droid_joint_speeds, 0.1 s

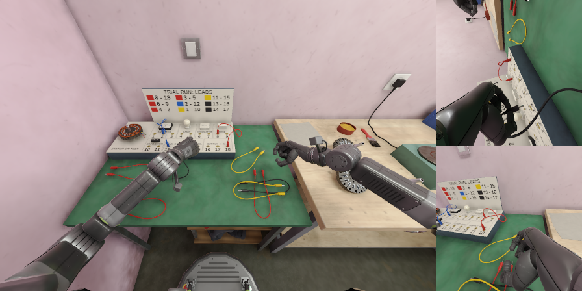R joints 29 68 -39 111 77 -37 47, 463 -234 990, 2 67 -74, 100 -4 0, 12, tips 17 28 106, 17 66 108, 6 44 74, -10 40 66, -21 39 60. L joints 26 30 -39 115 5 -56 -33, 538 144 981, 79 37 -49, -43 91 0, 1, tips 18 -35 106, 19 -56 108, 7 -45 63, -10 -43 56, -22 -41 51. Torso joints 363. Base. Head 0 45. Camera 74 -1 1458, 70 0 -71, 0 -100 0

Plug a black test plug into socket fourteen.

[0.00, 0.00, 0.00, 0.00, -0.01, 0.00, 0.01, 0.87, 0.000, 0.000, 0.000, 0.000, 0.000, 0.000, 0.000, 0.000, 0.000, 0.000, 0.000, 0.000, 0.000, 0.000, 0.000, 0.25, -0.54, 0.06, -0.76, -0.71, -0.07, 0.25, 1.00, 0.001, -0.010, -0.011, 0.000, 0.000, 0.000, 0.000, 0.000, -0.011, 0.000, 0.000, 0.000, 0.000, 0.000, 0.000, 0.000, 0.000, 0.000, 0.00, 0.00, 0.00]
